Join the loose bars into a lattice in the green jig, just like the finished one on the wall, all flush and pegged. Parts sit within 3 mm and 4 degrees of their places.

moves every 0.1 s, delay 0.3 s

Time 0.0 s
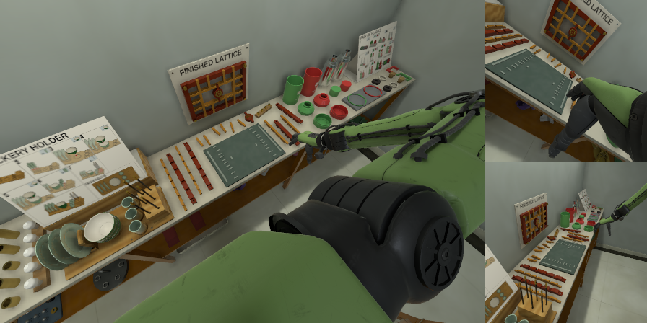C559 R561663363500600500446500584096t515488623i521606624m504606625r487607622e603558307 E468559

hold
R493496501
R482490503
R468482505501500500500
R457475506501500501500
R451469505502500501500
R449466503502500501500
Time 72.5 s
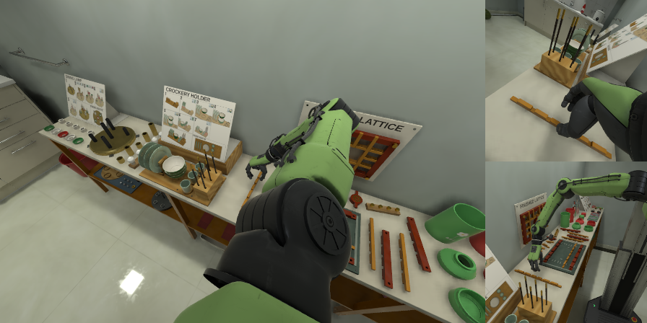C548 R514673382500598482408507538035t515522624i524572625m506572625r490540566e554566345 E435548

R500521500e501521500
R500525500e501524499
R500523500e500523500
R500516500e500516500
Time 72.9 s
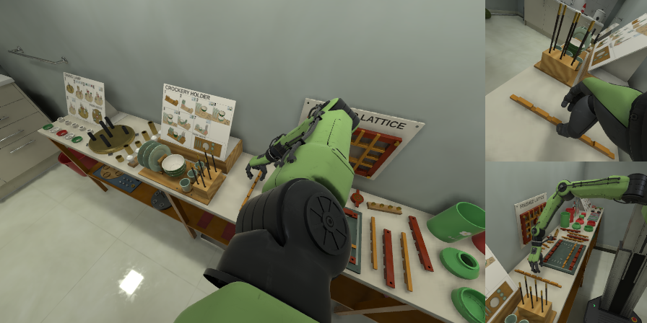C548 R514672382500598482408507537035t515522624i524572625m506572625r490540566e554565345 E435548

hold
hold
R499499500m501499500
R494500501501502499500t500504500i500496500m501495500
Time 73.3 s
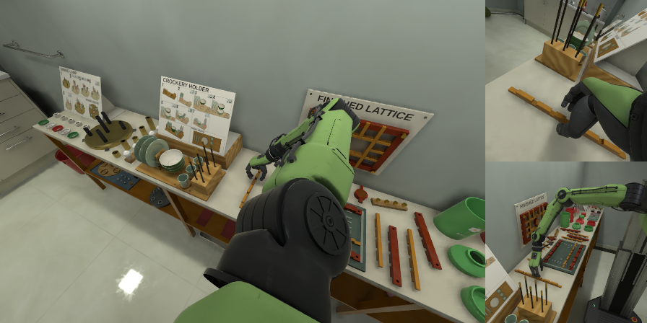C548 R514673382500598482408507537035t515522624i524572625m506572625r490540566e554566344 E435548

R490502502502504499500
R492510500508504499500i500496500m500495500
R497518497513503499500t500499500i499500500m500499500
R500518497513501500500t500504499i499498500m500497499r500500499
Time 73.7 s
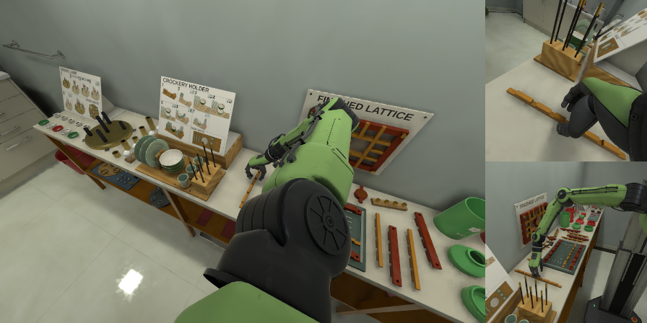C548 R513673382500599483408507539030t515524624i524570625m507569625r490540566e554566345 E435548

R501513498509500501500t500502500i500498500m500499500r500501500
R500509499505500502500t500504500i500498500m500497500r500500499
R499505500503500501500t501510498i500495499m499495498r500500497
R499502500t500501500i500499500m499500500r500499500
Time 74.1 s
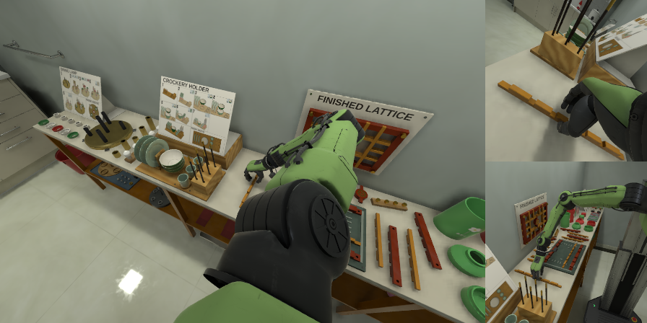C548 R511679382500600499410501543024t515527624i523567625m507565625r490540566e558571341 E435548

Rt500497501i500501501m500503501r500500501
Rr500500502
R500500500i500501500
hold
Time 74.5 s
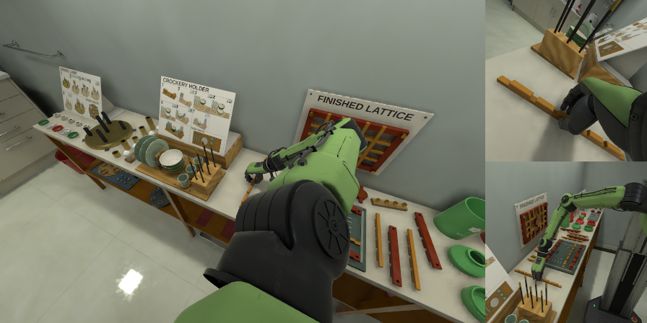C548 R512681382499600503410498543016t516532623i524564625m506563624r490540565e561575338 E435548

hold
Rt500505500i500495500m500495500
Ri500496500
Rt500505500i500495500m500494500
Rt500504500i500495500m500494500
Rt500504500i500495500m500494500
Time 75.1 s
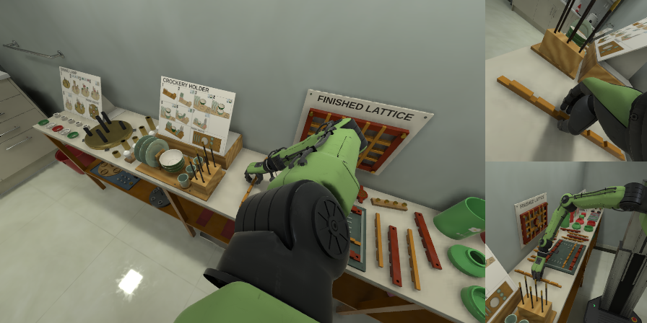C548 R512681382499600503410498543018t515530624i524563625m506563626r490540566e561575338 E435548

Rt500502500i500495500m500499500
Rt500504498i500498499m500497498
Rt501512496i499496498m499494497r500500498
Rt502519493i498492496m499491495r500500497
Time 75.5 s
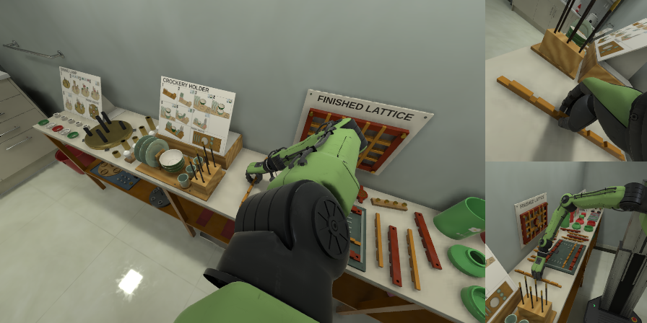C548 R511681382499600503410498543009t515534625i524558626m506558626r490540566e561575338 E435548

Rt502520493i498491497m499490496r500500497
Rr500500497
Rr500500497
Rm500490495r500500497
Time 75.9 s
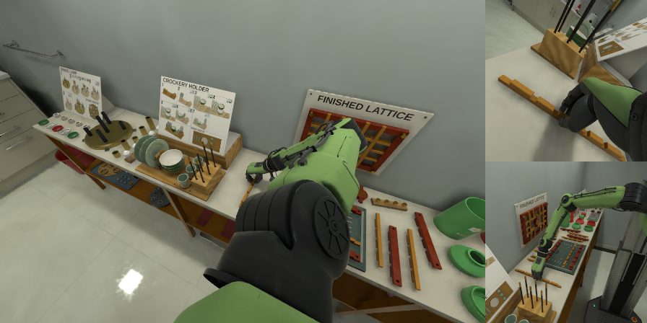C548 R512681382499600503410498543007t516535624i523557625m506557625r490540564e561575338 E435548

Rr500500497
hold
Rt501519493r500498502
hold
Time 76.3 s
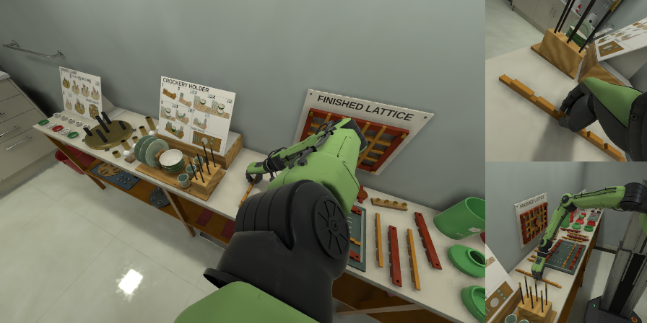C548 R512681382499600503410498543007t516535624i523557625m506557626r490540560e561575338 E435548

hold
Rr500498502
hold
hold
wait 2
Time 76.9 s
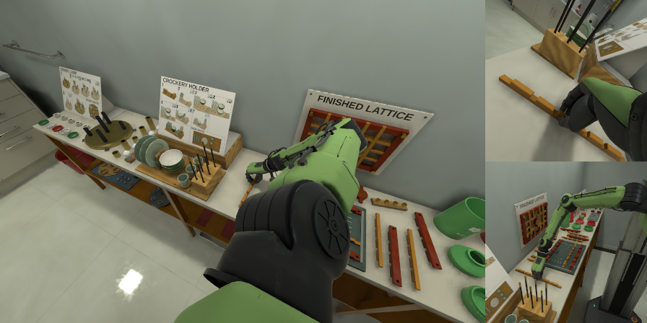C548 R512681382499600503410498543007t516535624i523557625m507557625r490537562e561575338 E435548

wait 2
R500498500
R500492500e500492500
R500483500e500483501
R500475499e498476502
R500470499e497471504
R500472499e498473503
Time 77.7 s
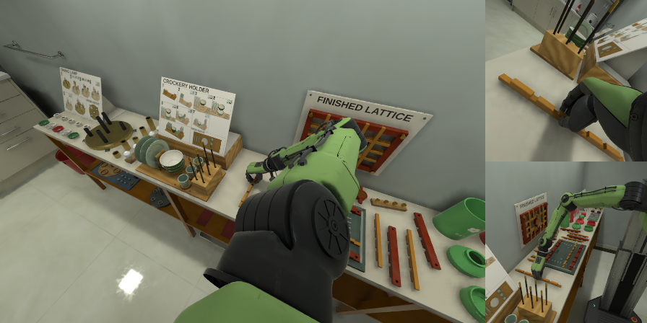C548 R511681382499600502410498543007t516535624i523557625m507557625r490537563e561576338 E435548

R501474499e499475501
R501477498e501479499
R501483498e503485496
Re503494496
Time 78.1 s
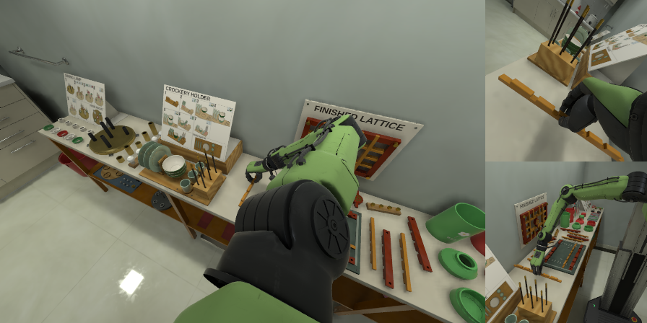C548 R511680383500600501410499543007t516535624i523557625m507557625r490537563e560575339 E435548

R500498499
R499500501
hold
hold
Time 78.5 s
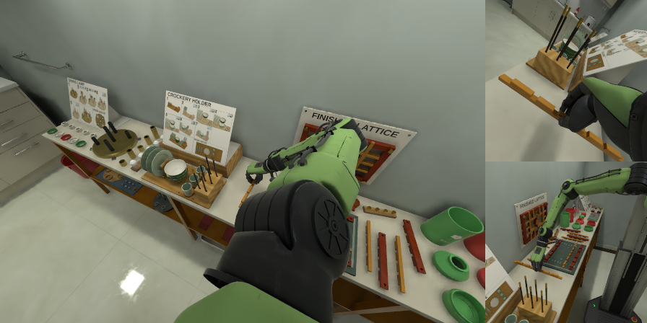C548 R512681382499600502410498543007t516535624i523557625m507557625r490537563e561575338 E435548

R502502498499507498500
R505505496498515496500
R508507494497522495500
R511508494498527496500
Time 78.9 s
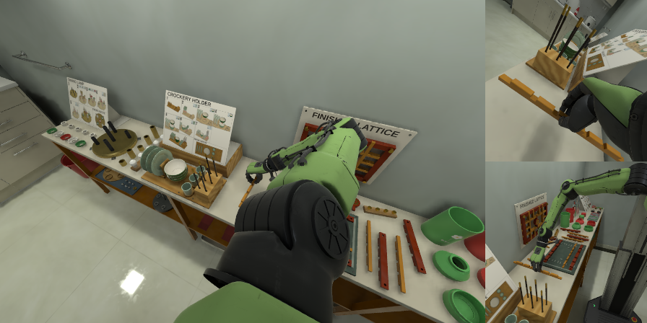C548 R512681382499600502410499544007t516535624i523557625m507557626r490537563e561575338 E435548

R513509495499529497500
R514509495500530499500
R515508494501530500500
R517507494502530500500
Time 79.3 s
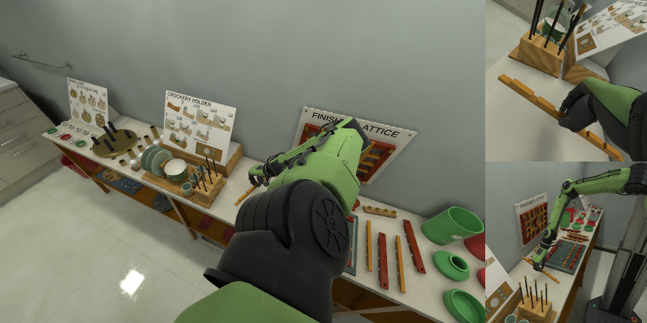C548 R516684380505600498430505571007t516535624i523557625m507557625r490537563e562575337 E435548

R519505492503530500500
R520502491503529500500
R523500489504529499500
R525499487505529499500
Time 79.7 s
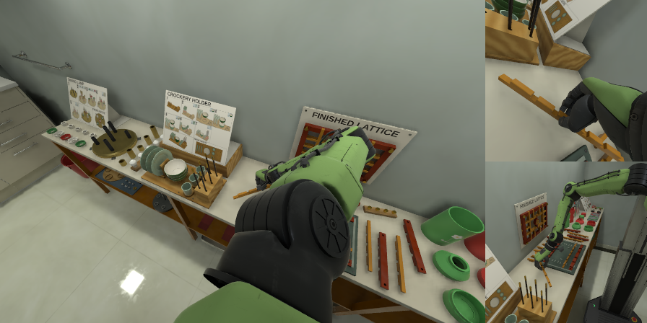C548 R523687378504600497467504594007t516535624i523557625m507557625r490537563e565578333 E435548

R525501485506529500500
R524503483506528500500
R518505483504523500500
R512506486503516500500
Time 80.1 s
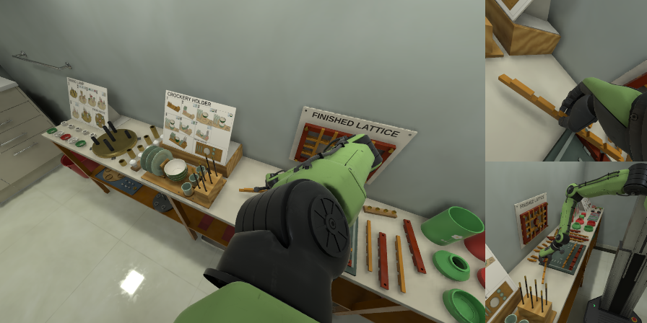C548 R532687373504600502509498600007t516535624i523557625m507557625r490537563e568581329 E435548

R506504491501509501500
R501502497500503500500
R500500499
hold
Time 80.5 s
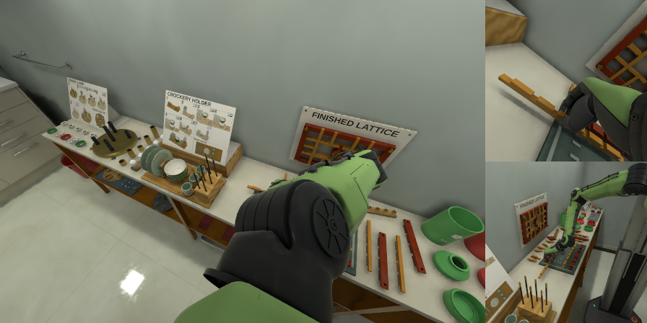C548 R539690367504600506539492592007t516535624i523557625m507557625r490537563e571587322 E435548

B499500500
R500500500 B492500500
B478500500
B462500500
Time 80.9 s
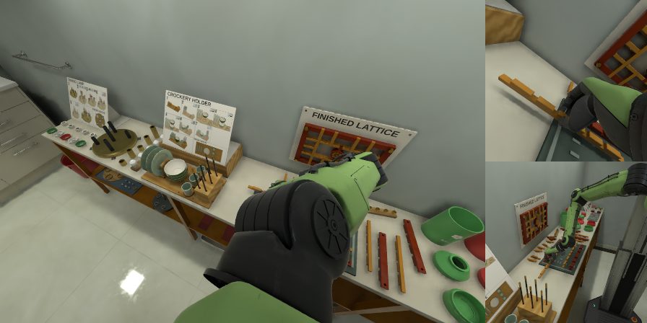C548 R539690367505600506539492592007t516535624i523557625m507557625r490537563e572588321 E435548

B451500500
R504499498500500501500 B444500500
R501499499 B442500500
B445500500
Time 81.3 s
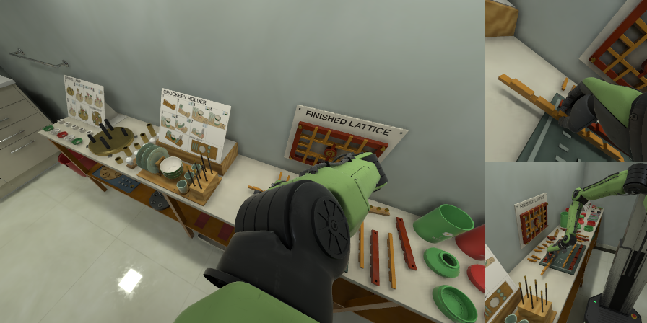C549 R540690367505600506539492592007t516535624i523557625m507557625r490537563e570588322 E435548

B455500500
B468500500
B483500500
hold
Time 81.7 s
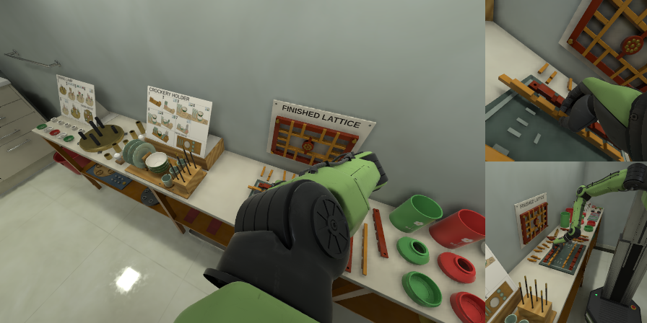C548 R539690367504600506539493592007t516535624i523557625m507557625r490537563e569588323 E435548

hold
hold
hold
hold
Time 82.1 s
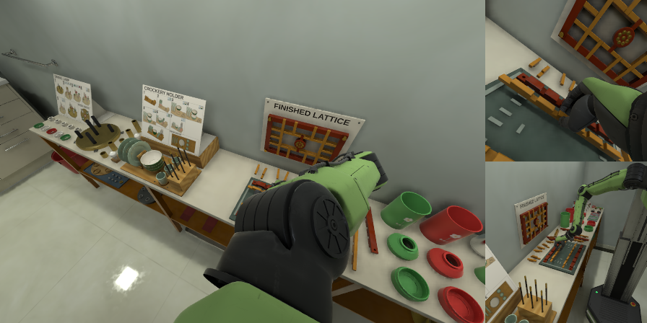C548 R539690367504600506539493592007t516535624i523557625m507557625r490537563e571587322 E435548

hold
hold
hold
hold
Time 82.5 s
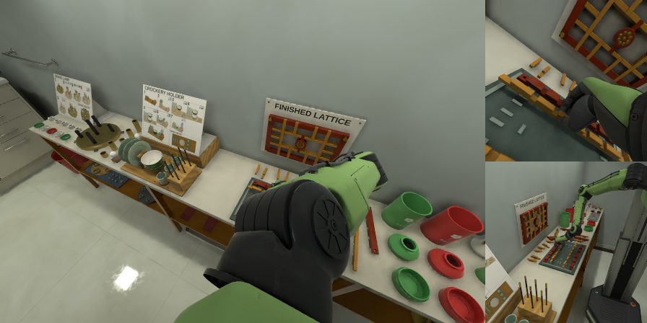C548 R539690367504600506539493592007t516535624i523557625m507557625r490537563e571588322 E435548

hold
R503501498500500499500
R504504497499500498500
R503506497
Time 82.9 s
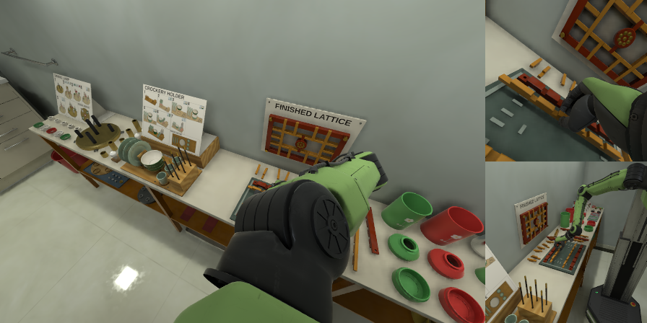C548 R539690367504600506539493592007t516535624i523557625m507557625r490537563e572588321 E435548

R501507499499500500500
R501507500499500500500
R500506500499500500500
hold
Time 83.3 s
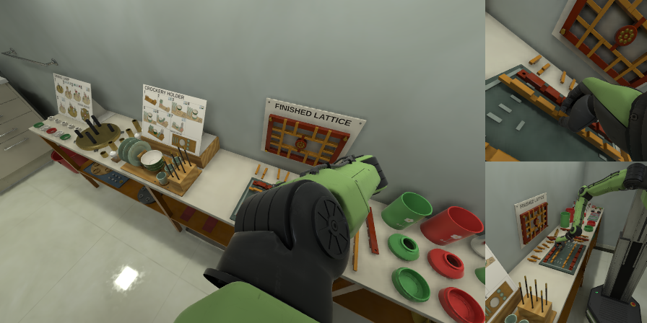C548 R541692366506600505539493592007t516535624i523557625m507557625r490537563e572589320 E435548

hold
hold
hold
hold
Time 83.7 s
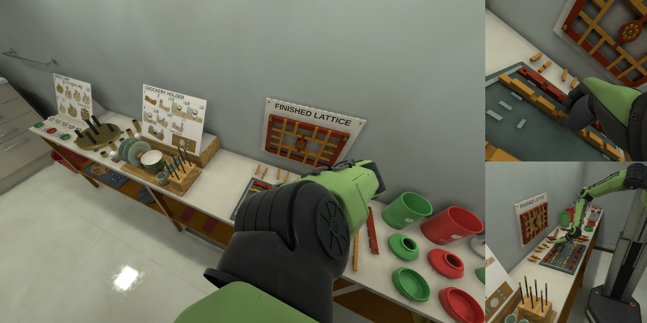C548 R541694366506600504539494592007t516535624i523557625m507557625r490537563e571592318 E435548

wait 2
R500503500
R500506500499500501500
R500506500
R500504500
R500502500
hold
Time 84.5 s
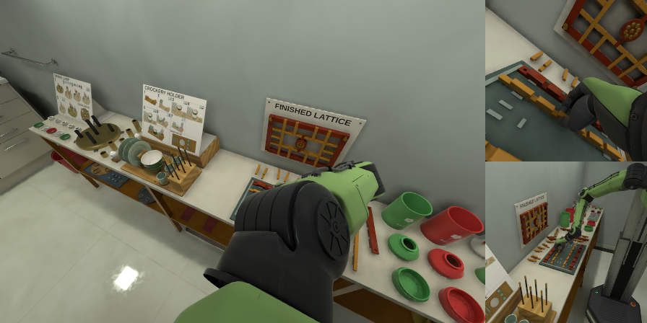C548 R541695366505600503539495592007t516535624i523557625m507557625r490537563e571593318 E435548

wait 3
Rt500510497i499496499m500495498r500499501
Rt499500500i500499500m500499500r500500501
Rt500498500i500501500m500501500r500501500
Rt500497500i500503500m500503500r500501499
Rt500497500i500504500m500504500
Rt500494500i500507500m500508500r500500501
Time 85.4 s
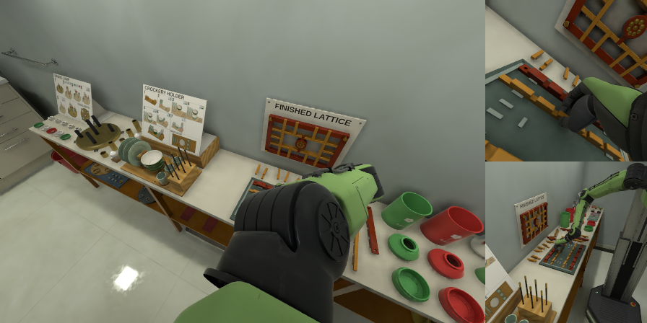C548 R541696366505600503539495592008t515534624i523558626m507557626r490536564e571594317 E435548

Rt500496500r500502502
Rr500502503
Rm499501500r500502502
hold
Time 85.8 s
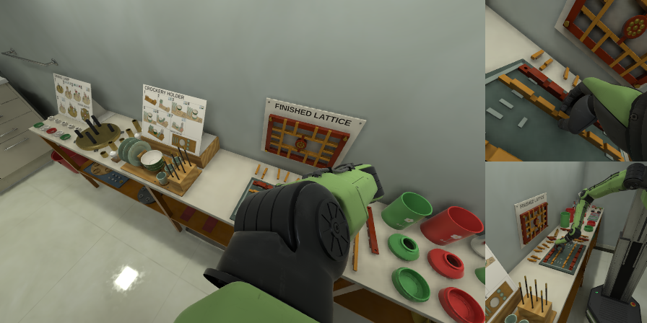C548 R541696366505600503539495592017t515530624i523562626m507562626r490537563e571594317 E435548

hold
Rr500501500
R500496499
R500490499501499500500
R500483500502499500500
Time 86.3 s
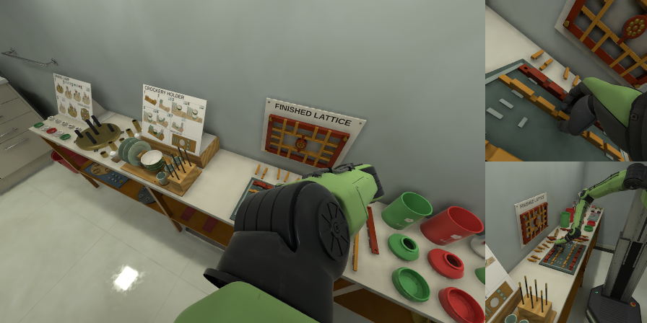C548 R541696366505600503539495592023t515528624i523566626m506566626r490539566e571594317 E435548

R500480500502499500500
R500484500502500500500
R500492499501500501500
hold
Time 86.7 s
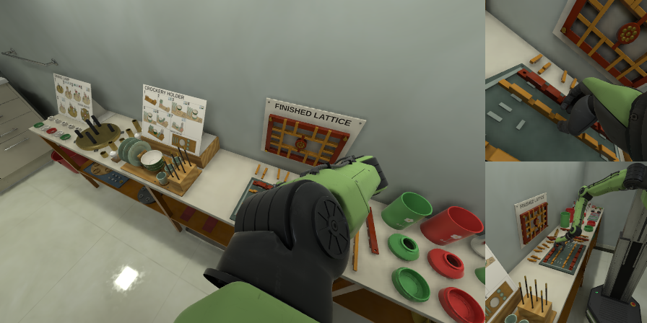C548 R541691366505600505538494592023t515528624i523566626m506566626r490540566e572589320 E435548

hold
hold
R500500500
B499500500
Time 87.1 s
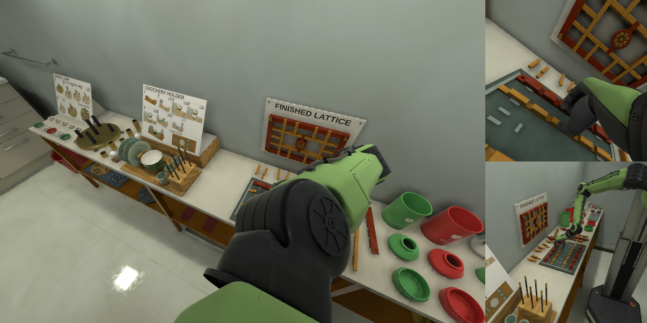C548 R541688366504600506538493592023t515528624i523566626m506566626r490540566e572584324 E435548

B490500500
B475500500
B462500501
B458500500
B464500500
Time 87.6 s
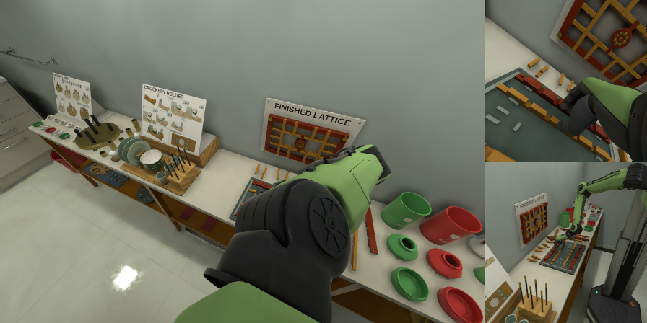C549 R542688366504600506538493592023t515528624i523566626m506566626r490540566e572584323 E435548

B480500500
hold
hold
hold
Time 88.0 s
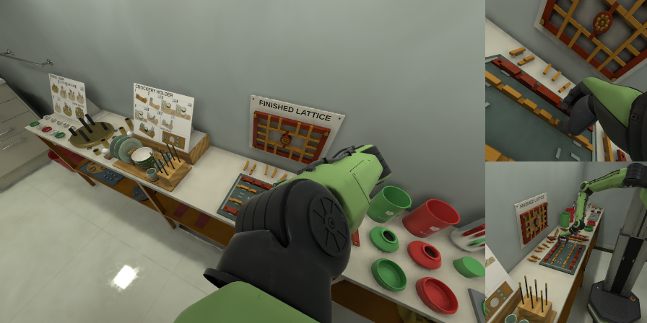C548 R540688367503600506538493592023t515528624i523566626m506566626r490540566e568584325 E435548

hold
hold
hold
hold
